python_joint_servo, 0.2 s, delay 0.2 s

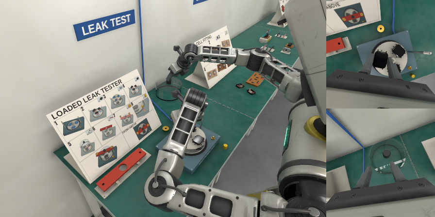R joints 89 47 -88 70 -114 67 43, 645 -367 153, 51 -16 -85, -28 -96 2, 52. L joints 69 8 -67 99 -123 97 42, 436 -67 132, 27 -21 -94, -62 -78 0, 37. Torso joints 376. Base. Camera 208 467 708, 39 -66 -64, -86 -52 1
right.servo_j([1.546, 0.826, -1.529, 1.229, -1.984, 1.172, 0.756])
right.gripper.move(0.052)
left.servo_j([1.198, 0.136, -1.176, 1.730, -2.154, 1.686, 0.726])
left.gripper.move(0.037)
torso.move(0.376)
base.move(0.000, 0.000, 0.000)

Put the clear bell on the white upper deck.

right.servo_j([1.501, 0.692, -1.517, 0.884, -2.000, 1.053, 0.700])
left.servo_j([1.186, 0.134, -1.187, 1.730, -2.163, 1.677, 0.729])
left.gripper.move(0.000)
